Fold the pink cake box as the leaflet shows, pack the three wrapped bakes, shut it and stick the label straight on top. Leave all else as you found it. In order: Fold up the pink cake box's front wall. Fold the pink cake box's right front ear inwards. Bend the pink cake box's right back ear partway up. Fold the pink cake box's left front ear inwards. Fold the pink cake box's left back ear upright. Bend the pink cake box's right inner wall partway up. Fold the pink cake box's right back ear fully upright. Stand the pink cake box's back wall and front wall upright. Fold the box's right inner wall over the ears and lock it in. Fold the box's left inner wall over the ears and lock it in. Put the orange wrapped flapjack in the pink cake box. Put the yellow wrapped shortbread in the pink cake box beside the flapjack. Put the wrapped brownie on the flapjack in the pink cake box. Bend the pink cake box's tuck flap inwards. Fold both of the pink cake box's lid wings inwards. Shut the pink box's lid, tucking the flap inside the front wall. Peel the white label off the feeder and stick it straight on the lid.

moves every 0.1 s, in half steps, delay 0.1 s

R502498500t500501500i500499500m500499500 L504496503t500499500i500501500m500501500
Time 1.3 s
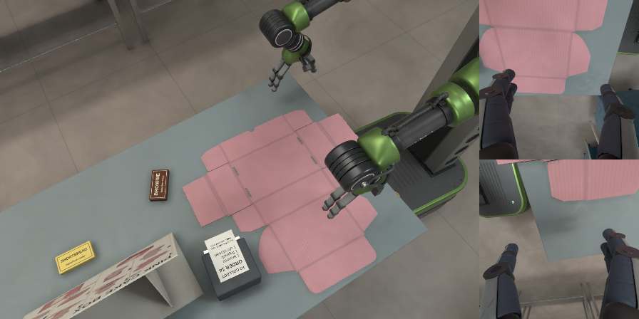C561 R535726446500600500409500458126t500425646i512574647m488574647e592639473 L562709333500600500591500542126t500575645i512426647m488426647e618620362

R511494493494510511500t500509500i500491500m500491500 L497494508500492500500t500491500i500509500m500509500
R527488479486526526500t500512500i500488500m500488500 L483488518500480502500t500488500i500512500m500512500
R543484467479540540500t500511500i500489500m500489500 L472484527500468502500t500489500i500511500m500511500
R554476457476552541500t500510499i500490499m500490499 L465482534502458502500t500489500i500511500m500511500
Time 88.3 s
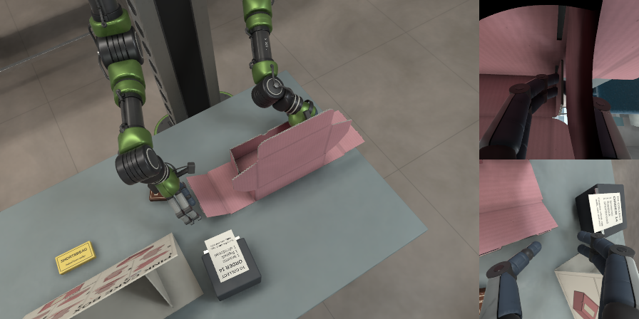C561 R460729337545581462521449416056t500463646i512536646m488536647e417670427 L549742387537570439588495548000t500507644i512493646m488493646e505672493

R553496574482500496500
R551504573484500496500
R555516574
R561526575
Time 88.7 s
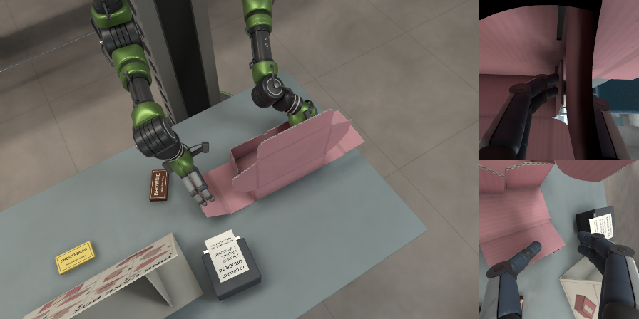C561 R469726348546576454520441422056t500463646i512536646m488536647e414672440 L549742387537570439588495548000t500507644i512493646m488493646e505672492

R567534573
R569536570
R568526549
R565516529
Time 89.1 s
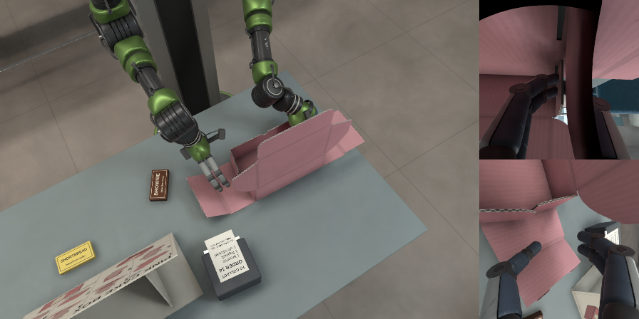C561 R479731360546575452519439423056t500463646i512536646m488536647e412673446 L549742387537570439588495548000t500507644i512493646m488493646e505672492

R563506514
R557502512
R541500510
R522500505
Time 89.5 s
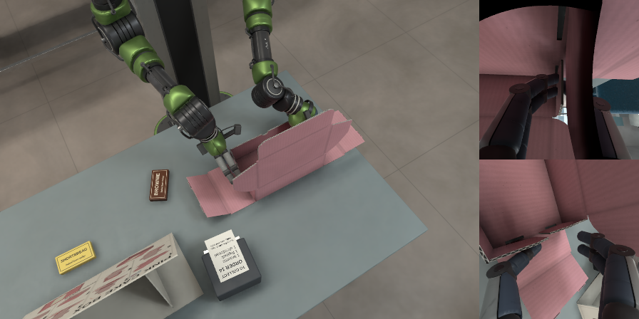C561 R489733363546575452519439423056t500463646i512536646m488536647e413673444 L549742387537570439588495548000t500507644i512493646m488493646e505672492

R492500499
R471500494
R450500493
R441496492498502500500
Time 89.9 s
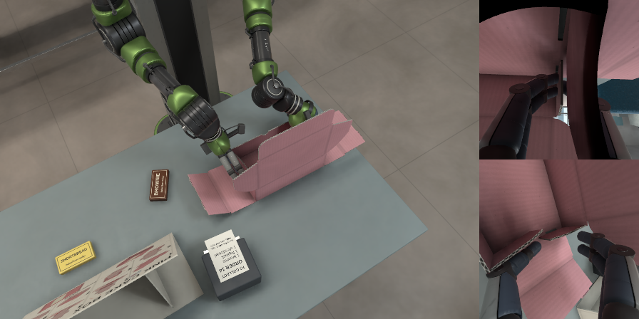C561 R490733364547575453520439423056t500463646i512536646m488536647e414673443 L549742387538569439588495548000t500507644i512493646m488493646e505672492

R434486477
R433476457
R432466438
R433464431
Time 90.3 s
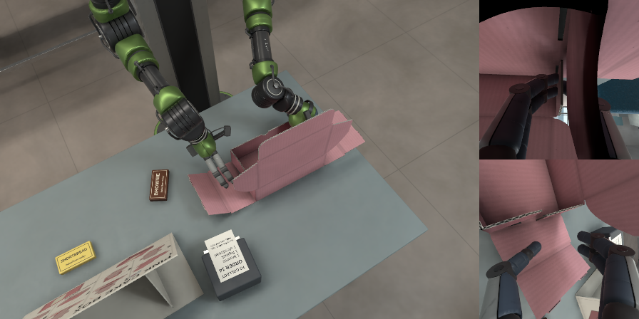C561 R480731361547574452519438424056t500463646i512536646m488536647e411673446 L549742387538569439588495548000t500507644i512493646m488493646e505672492

R437472427506500503500
R443482428510500503500
R449488427514500504500
R449496427516500504500
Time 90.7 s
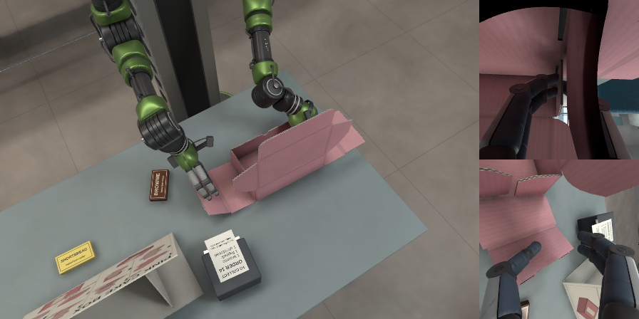C561 R470726349547575454519440422056t500463646i512536646m488536647e414672441 L549742387538569439588495548000t500507644i512493646m488493646e505672492

R445514428518500502500
R442538434520500503500
R460562454518498502500
R481572475514498504500
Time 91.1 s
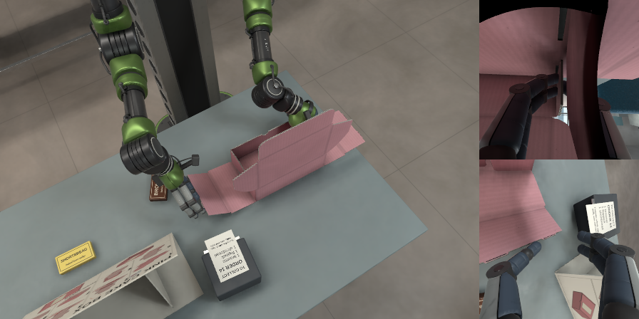C561 R461728338546580461520448417056t500463646i512536646m488536647e416671428 L549742387538569439588495548000t500507644i512493646m488493646e505672492

R497556492
R502532498504500503500
R502510500502500502500
hold
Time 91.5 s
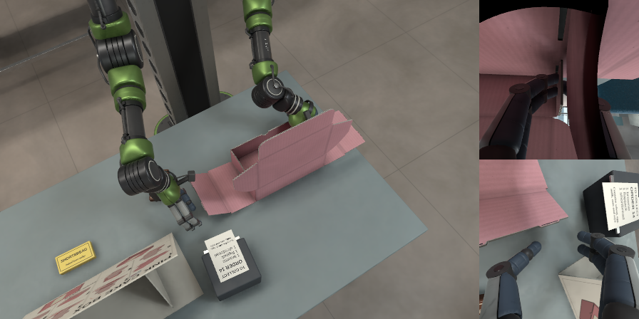C561 R458738335545583467522454414056t500463646i512536646m488536647e418669421 L549742387538569439588495548000t500507644i512493646m488493646e505672492

R502500502
hold
hold
hold
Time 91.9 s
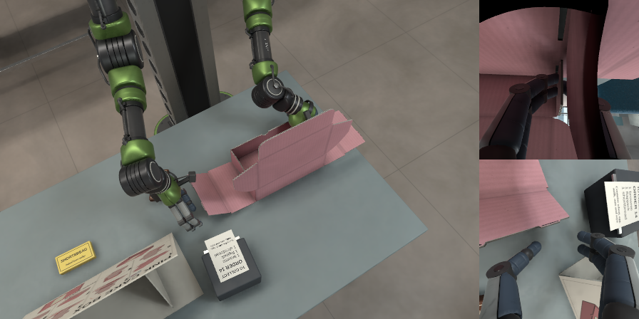C561 R458738335545583467522454414056t500463646i512536646m488536647e418669420 L549742387538569439588495548000t500507644i512493646m488493646e505672492

R500500502
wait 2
R506484503
R514472504502500498500
R527472508515508480500
R538478515529518462500
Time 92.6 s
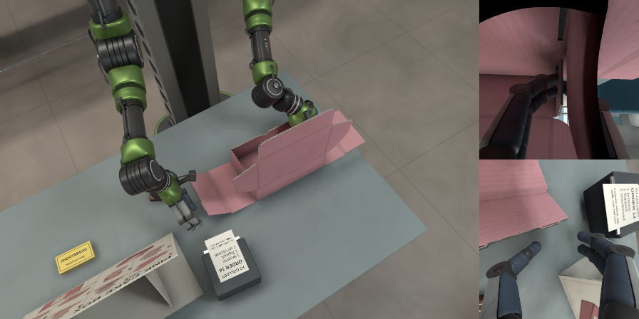C561 R459736335545583467522454414056t500463646i512536646m488536647e418669421 L549742387538569439588495548000t500507644i512493646m488493646e505672492

R549470523539536451500
R557454530543548453500
R560438534542558457500
R559434538542558459500
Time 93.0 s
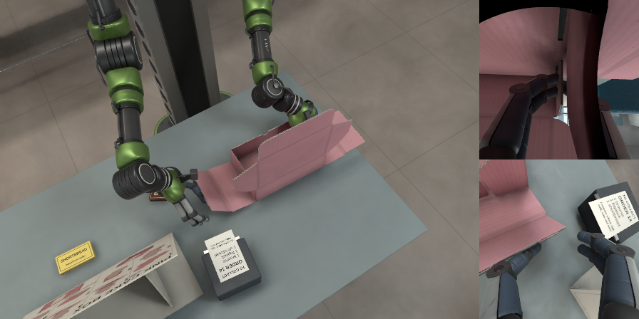C561 R466732338558577473499468405056t500463646i512536646m488536647e417669420 L549742387538569439588495548000t500507644i512493646m488494646e505672492

R552452537541554463500
R540472532539548467500
R529488528536544472500
R525496527534542474500t500499499
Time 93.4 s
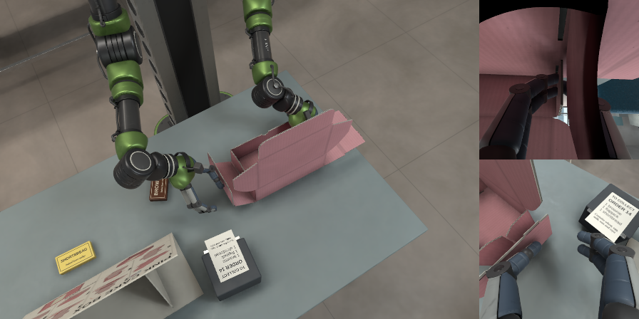C561 R475723343564571471465493407055t500464646i512536646m488536647e416671427 L549742387538569439588495548000t500507644i512493646m488493646e505672492

R523498527534540474500
R525500527534540474500t500498500
R530504532538540473500
R539506538542542471500
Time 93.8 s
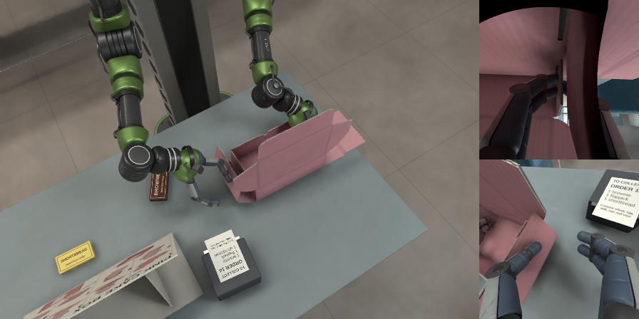C561 R479723347567567469445516418055t500464645i512536646m488536647e414672433 L549742387538569439588495548000t500507644i512493646m488493646e505672492

R545510542546542470500
R550512547549542468500t500498500
R556520550551540464500
R564528553551538464500
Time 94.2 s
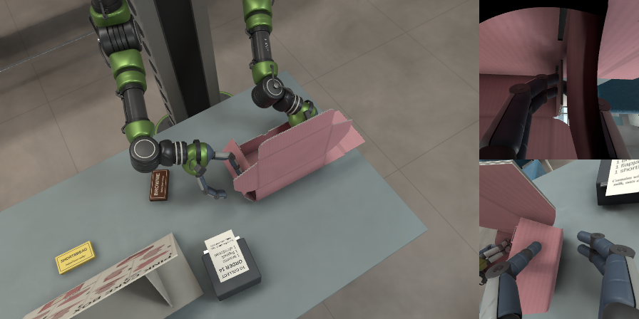C561 R486724353570564469433544440056t500463645i512536646m488536647e413672440 L549742387538569439588495548000t500507644i512493646m488493646e505672492

R558534546540526469500
R548536537t500498501
R533530525504506501500
R524520515490504517500
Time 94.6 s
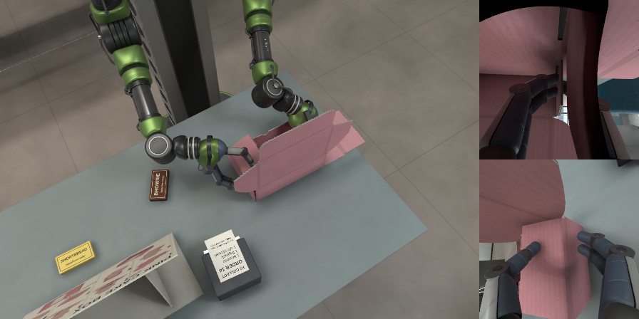C561 R495728361576558471435567464057t500462645i512536646m488536647e413673444 L549742387538569439588495548000t500507644i512493646m488493646e505672492

R520512513480502530500
R519508511477502535500
R517508510475502537500t500505499i500497500m500496500 L502510502
R515512510475502537500t500506499i500496500m500494500
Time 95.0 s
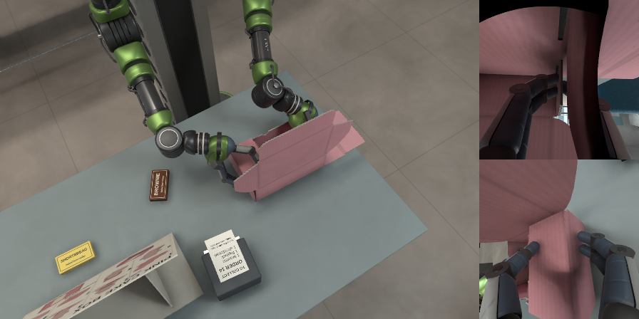C561 R498731362568564465427556461059t500461646i512536646m488539646e411673446 L549742387538569438588495548000t500507644i512493646m488494646e505672492

R515514508473502537500m500493500
R513516508473502535500i500497500
R513516508475502533500t500503500i500495500m500492500
R509518507476500531500t500502500i500497500m500494500
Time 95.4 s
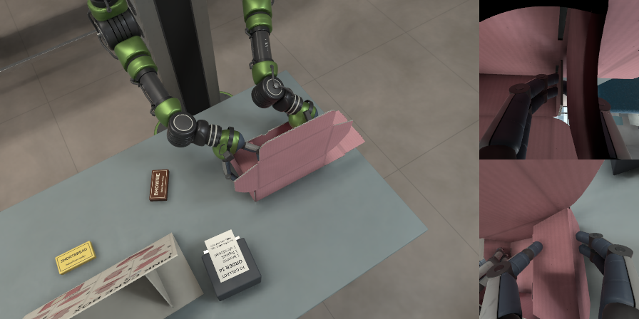C561 R500733363554571455417534456053t500465645i512533646m488537646e410673449 L549742387538569438587495548000t500507644i512493646m488493646e505672492

R509520507478500529500t500500501i500498500m500495500
R509520505478500527500i500499500m500497500
R508514503485500520500t500498501
R506508503t500498500i500499500m500498500
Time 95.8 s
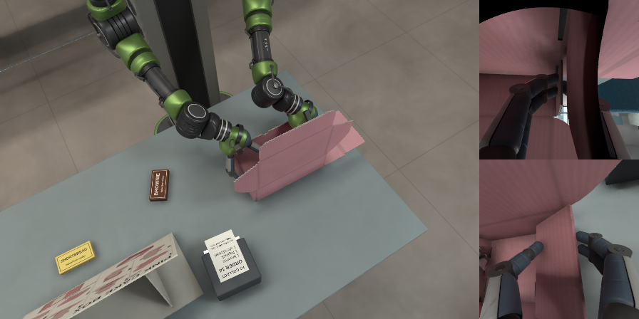C561 R501735364541573446413515453051t500466645i512533647m488536647e409673449 L549742387538569438587495548000t500507644i512493646m488493646e505672492

Ri500499500
Rm500498500
hold
Rm500498500 L502510502
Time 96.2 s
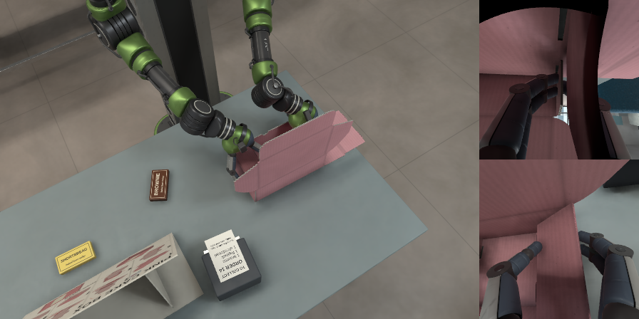C561 R501736364538573443412509453054t500464645i512535647m488537647e409673449 L549742387538569438587495548000t500507644i512493646m488493646e505672492

R502508498499500504500t500505499i500492499m500492499
R501514496503500510500t500513497i500486497m500486497
R499520496504500515500t500514497i500485497m500486497
R499524496506500519500t500514497i500484497m500485497
R499528496506500519500i500484497m500485498
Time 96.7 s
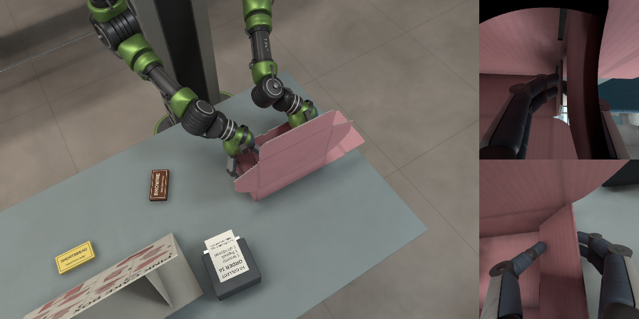C561 R501738364534575443412505453041t500473644i512531646m488532645e410673448 L549742387538569438588495548000t500507644i512493646m488493646e505672492

R499528496505498521500t500510498i500482496m500483497
R499528496505498521500t500509498i500482496m500483497
R498528498507500521500t500509498i500482496m500484497
R498528498507500521500t500508498i500481495m500484496
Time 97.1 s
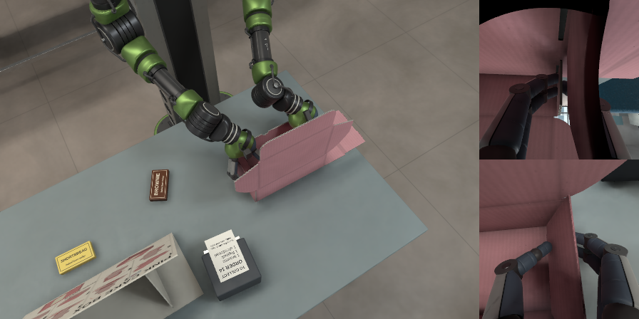C561 R499741362526579445412496453025t500482642i512524645m488524645e412673445 L549742387538569438588495548000t500507644i512493646m488494646e505672492

R498528498507500521500t500507498m500485496
R498530498506500519500t500510497i500486497m500487497
Rt500506498i500489498m500490498
Rt500503500i500491499m500493499
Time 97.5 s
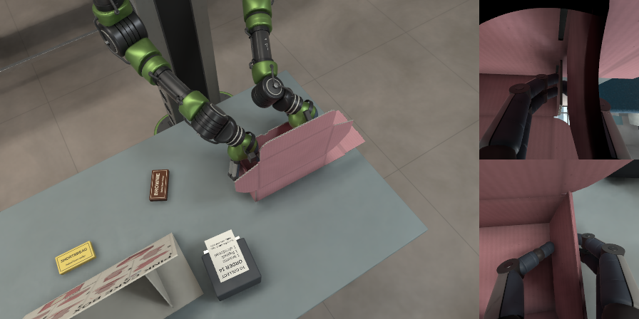C561 R499744362517583447412489454017t500486640i512521645m488520644e415672442 L549742387538569438587495548000t500507644i512493646m488494646e505671492

Rt500498502i500493499m500495500
Rt500495503i500495500m500497500
Rt500495502i500497499m500499500
Rt500495502i500499500m500501500
